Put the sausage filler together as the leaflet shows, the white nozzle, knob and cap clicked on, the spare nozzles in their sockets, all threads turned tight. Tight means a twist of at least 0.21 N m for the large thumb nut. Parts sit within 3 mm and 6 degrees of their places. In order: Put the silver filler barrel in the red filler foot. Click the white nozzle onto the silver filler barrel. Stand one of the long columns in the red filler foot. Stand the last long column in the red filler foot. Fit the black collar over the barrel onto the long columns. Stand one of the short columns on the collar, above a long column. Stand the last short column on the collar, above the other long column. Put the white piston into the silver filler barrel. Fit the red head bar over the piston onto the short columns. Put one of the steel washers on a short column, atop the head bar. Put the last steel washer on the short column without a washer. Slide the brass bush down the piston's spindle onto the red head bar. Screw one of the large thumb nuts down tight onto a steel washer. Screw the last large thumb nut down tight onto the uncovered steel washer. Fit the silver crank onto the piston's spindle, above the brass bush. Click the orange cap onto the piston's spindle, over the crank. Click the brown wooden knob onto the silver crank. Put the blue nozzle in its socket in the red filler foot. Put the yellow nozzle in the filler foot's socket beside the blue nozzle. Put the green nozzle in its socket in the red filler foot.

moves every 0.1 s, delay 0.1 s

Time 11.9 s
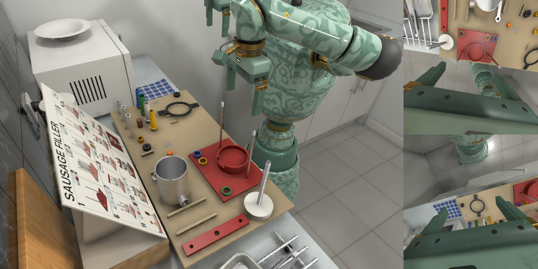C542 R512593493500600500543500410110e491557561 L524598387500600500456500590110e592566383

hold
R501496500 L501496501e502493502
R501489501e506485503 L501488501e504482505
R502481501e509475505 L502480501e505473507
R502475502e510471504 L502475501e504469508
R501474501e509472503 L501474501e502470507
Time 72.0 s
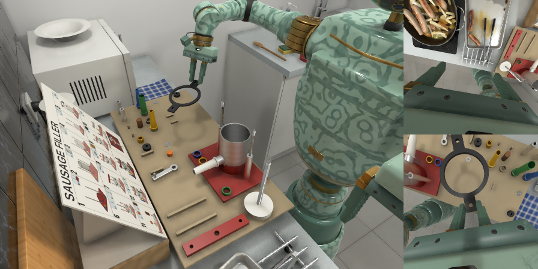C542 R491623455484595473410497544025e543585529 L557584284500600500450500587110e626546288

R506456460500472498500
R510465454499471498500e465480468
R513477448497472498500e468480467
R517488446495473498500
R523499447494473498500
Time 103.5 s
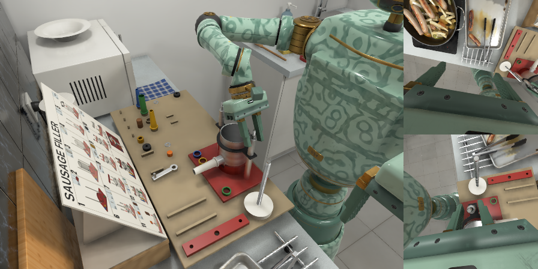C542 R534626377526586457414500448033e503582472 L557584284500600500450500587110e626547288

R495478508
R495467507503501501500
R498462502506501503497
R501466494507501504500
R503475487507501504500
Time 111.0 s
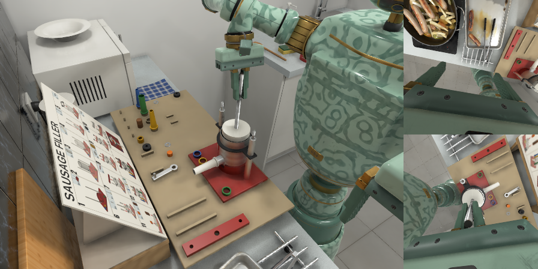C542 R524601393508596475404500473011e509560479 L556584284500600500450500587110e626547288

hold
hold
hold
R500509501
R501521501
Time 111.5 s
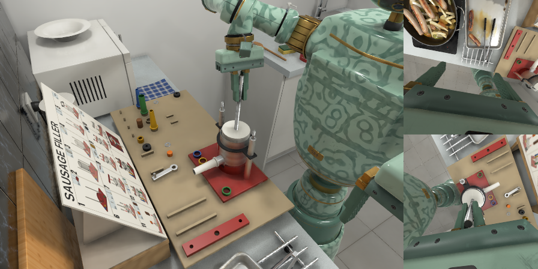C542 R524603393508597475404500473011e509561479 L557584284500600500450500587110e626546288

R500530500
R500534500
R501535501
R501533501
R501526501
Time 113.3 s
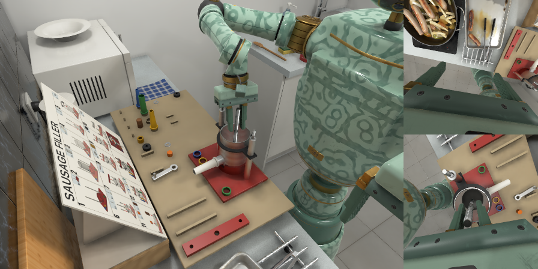C542 R524627393508596475404501473026e506573479 L557584284500600500450500587110e626546288

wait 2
R500490503
R499480505
R499474507
R498473508
R498471508
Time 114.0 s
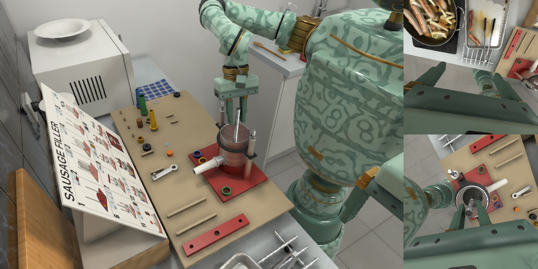C542 R523619396508596475404500473026e507569482 L557584284500600500450500587110e626546288

R498469507
R498472506500501500500
R498477502500502500503e504487501
R497486490501506500500e500487488
R496494477502510499500
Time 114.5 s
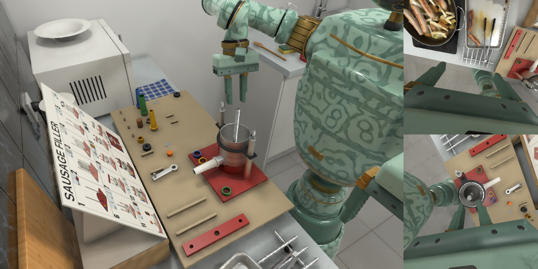C542 R522606398507596474403500474029e509563484 L557584284500600500450500587110e626546288

R493498462503516499500
R491500450503520499504
R490505444503524500500
R490512444503526500503
R491524449502526500500
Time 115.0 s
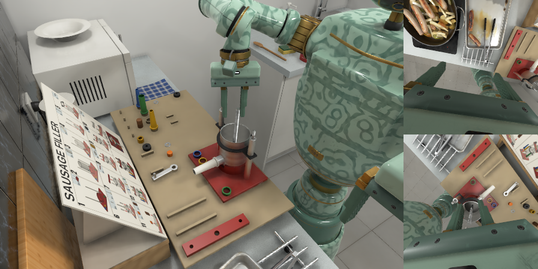C542 R517606374501598479401503510036e507558455 L557584284500600500450500587110e626546288

R492535456501526501503
R493544463501526501500
R493549467500525501503
R493551468500524502500
R494551469499524502500
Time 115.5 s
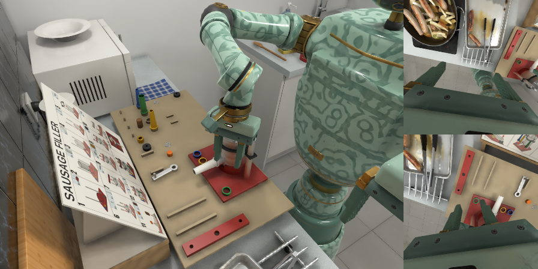C542 R514627352492599485416502555042e510570431 L557584284500600500450500587110e626546288

R495551469499524502500
R494551470499524502504
R495546473498521502500
R496539478498517502500
R496529486498511502500
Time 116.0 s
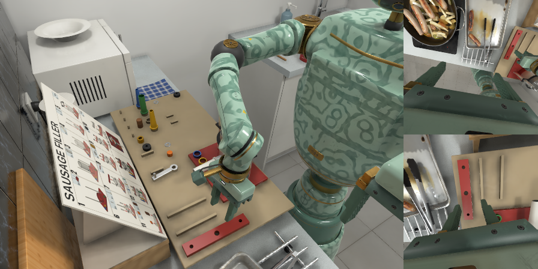C542 R511653337484598489445500584046e519587413 L557584283500600500450500587110e626546288

R497520493499506502500
R498511497
hold
hold
hold
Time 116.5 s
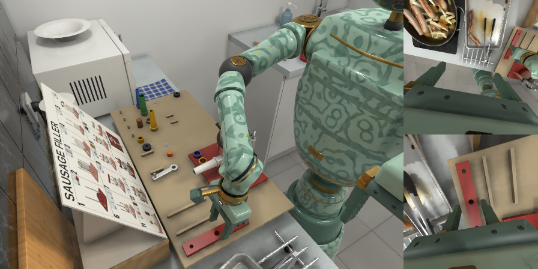C542 R510660333482598490452500588046e521590411 L557584284500600500450500587110e626546288

hold
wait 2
R499508500
R497515499
R497516499
R498513499
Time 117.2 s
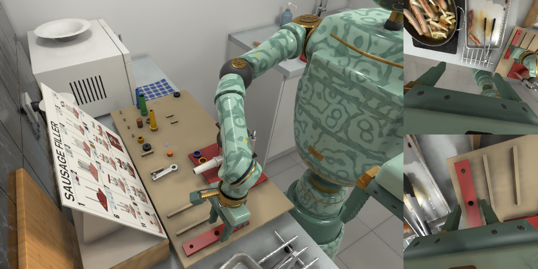C542 R509664333482598490452500588046e522593410 L557584284500600500450500587110e626546288

R499507500
R500502500
hold
R500500500500500500460
R500499500500500500460
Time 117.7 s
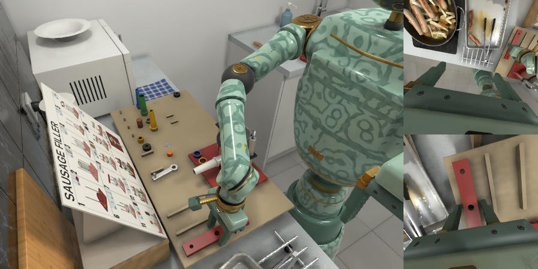C542 R509668333482598490452500588035e523595409 L557584284500600500450500587110e626546288

R501499501500500500465
hold
R500498501
R500493500
R500487500
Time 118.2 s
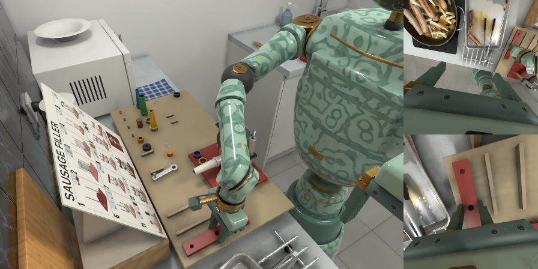C542 R509667333482598490452500588032e523595409 L557584284500600500450500587110e626546288

R500488500
R500492500
hold
hold
hold
R502489506500495499500
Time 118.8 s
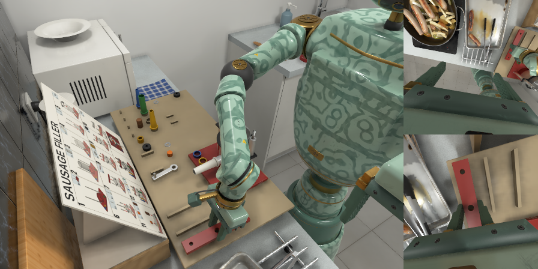C542 R509663333482598490452500588032e522593410 L557584284500600500450500587110e626546288

R504478511501489499500
R505465518502483499500
R507455523503478498500
R507449525503475498500
R507447526502473498500
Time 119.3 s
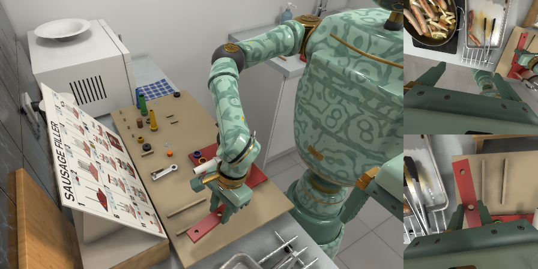C542 R511647341486598488430499571032e514579421 L557584284500600501450500587110e626546288

R508446527502473498500
R508446527502473498500
R508446528501472498500
R509448530500472498500
R510453535500471499500
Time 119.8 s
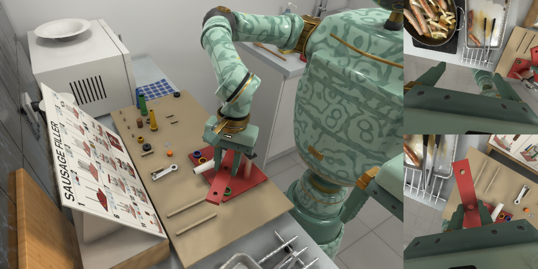C542 R514622353495599486406500533032e510565435 L557584284500600501450500587110e626546288

R511459540499470499500
R512468546499470499500
R513477551498470499500
R514486552498472499500
R513493548498476499500
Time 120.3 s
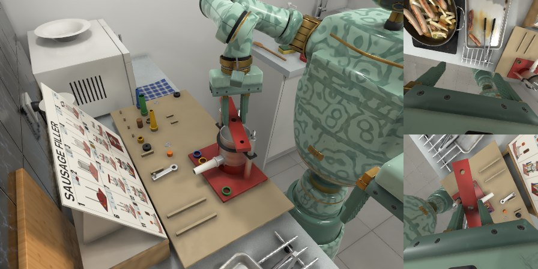C542 R520603378505598482403501474032e508556463 L557584284500600501450500587110e626546288

R510498538499481499500
R508502528499486500500
R505506516499492500500
R502509508
R501507503500499500500
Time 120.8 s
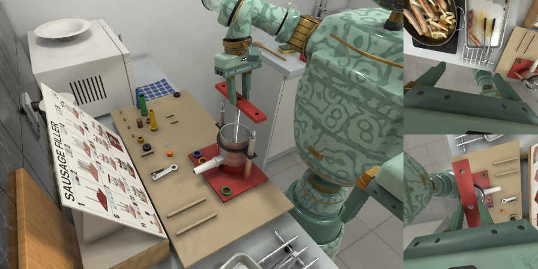C542 R524604394510598482414500450032e508559476 L557584284500600500450500587110e626546288

R501503501500499500500
hold
R500499500
R500499500
hold
hold
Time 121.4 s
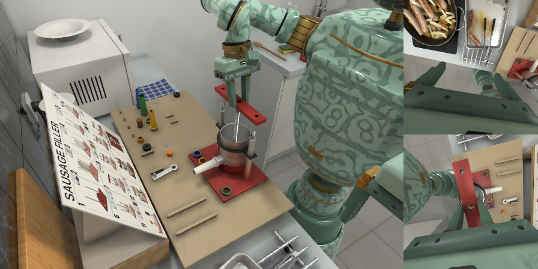C542 R523605394511598482414500449032e508559477 L557584284500600500450500587110e626546288

R501500500
R501503500
R501504500
R500505501
R500505501
R501505500
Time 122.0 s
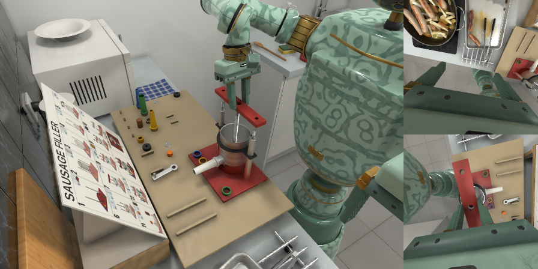C542 R524608394511598482414500449032e508561477 L557584284500600500450500587110e626546288

R501504500
R500504500
R500505501
R501505501
R501505500
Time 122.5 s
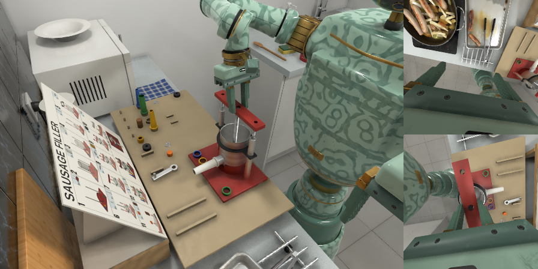C542 R524610394511598482414500449032e508562477 L557584284500600500450500587110e626546288

R501505500
R500505500
R500504500
R500504501
R501504501
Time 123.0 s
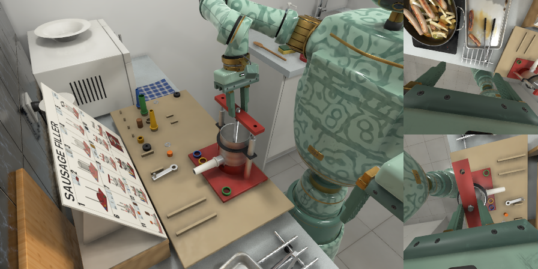C542 R524614394511598482414500449032e507564477 L557584284500600500450500587110e626546288

R501505500
R500505500
R500505500
R501504501
R501504501
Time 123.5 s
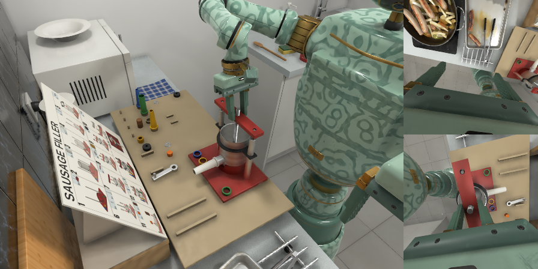C542 R524617394511598482414500449032e507565477 L557584284500600500450500587110e626546288

R500505500
R500505500
R501505501
R501505501
R500504500
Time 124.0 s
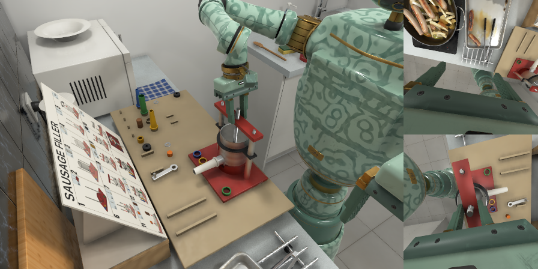C542 R524620394511598482414500449032e506567477 L557584284500600500450500587110e626546288

R500503500
hold
hold
R501500500501500500515
hold
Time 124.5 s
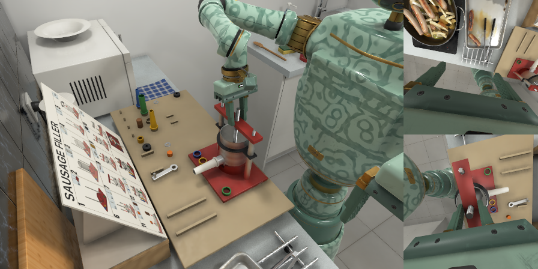C542 R524621394511598482414500449032e506567476 L557584284500600500450500587110e626546288

hold
hold
hold
hold
R499488503
R497476505
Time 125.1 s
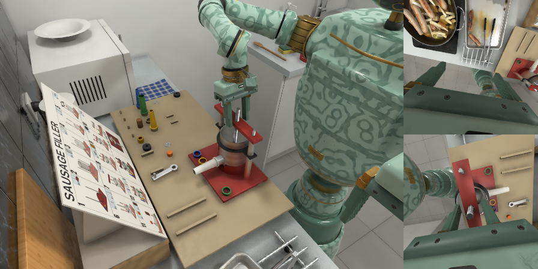C542 R523620394511598483414500449047e506566476 L557584284500600500450500587110e626546288

R496473506
R494476507
R484485509501500501500
R473494512502501501497
R459499517503501501500
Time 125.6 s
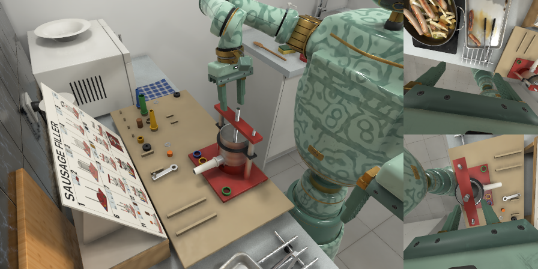C542 R516610399510598484414500449045e508562481 L557584284500600500450500587110e626546288

R449502522503501502500
R448510523504500503500
R451521521504500503500
R458535518504501503500
R463546516504501503497
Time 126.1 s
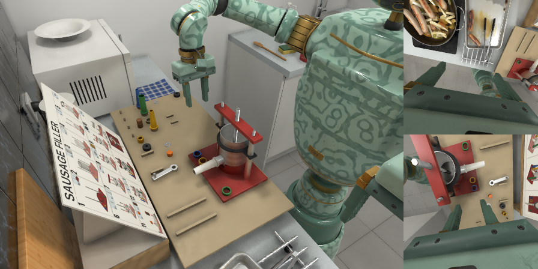C542 R490618409507599490413501450044e509566485 L557584284500600500450500587110e626546288

R467552514504501503500
R469554513504501503500
R470555513504501503500
R470554513504500504500
R473548512503500503500
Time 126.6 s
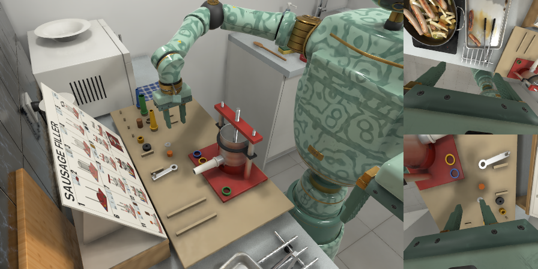C542 R475644416503600497413501451041e506575483 L557584284500600500450500587110e626546288

R478542510502500503497
R486532506
R494522502501500501500
R498511500
R500504500500500501500
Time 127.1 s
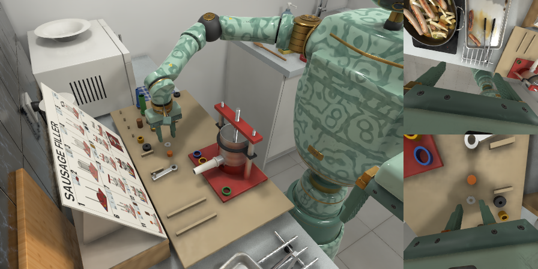C542 R466662419500600500413500451038e505585478 L557584284500600500450500587110e626546288

hold
hold
hold
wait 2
R501506500
R501512500
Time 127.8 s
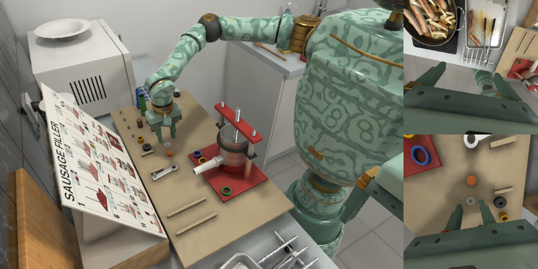C542 R466662419499600500413499451038e505585478 L557584284500600500450500587110e626546288

R500513500
R500511500
R500508500
R501504500
R501502501
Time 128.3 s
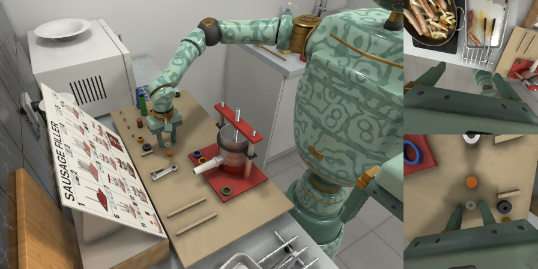C542 R466668419500600500413500451038e504588477 L557584284500600500450500587110e626546288

R500502501
hold
hold
R500501500500500500462
hold
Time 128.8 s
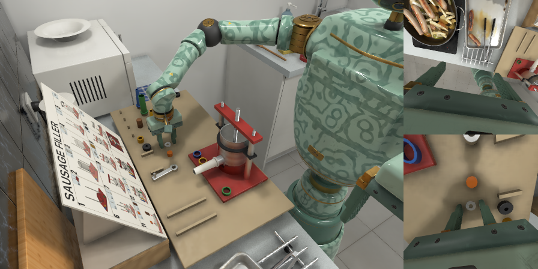C542 R466669419500600500413500451030e504588477 L557584284500600500450500587110e626546288

hold
hold
R501499500
R501494500
R500488500
R500489500
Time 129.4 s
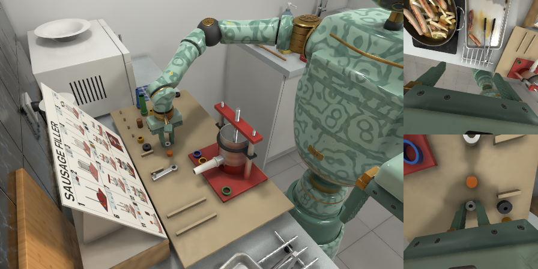C542 R466667419500600500413500451022e505587477 L557584284500600500450500587110e626546288

R500494500
hold
hold
R501499500
hold
R501498500
